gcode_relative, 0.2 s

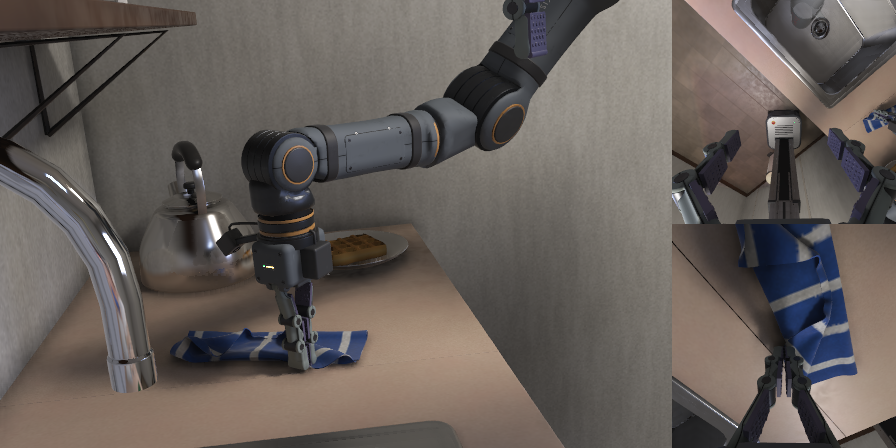R 520 -427 20, -2 -1 -100, -99 -13 2, 1. L 630 -15 358, 0 0 -100, 0 -100 0, 106. Camera 1095 157 394, -72 -64 -26, -65 76 -8

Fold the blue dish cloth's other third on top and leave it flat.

T1 G91 G1 X-0.8 Y-0.1 Z2.5 A0.0 B0.0 C0.0 S0.0
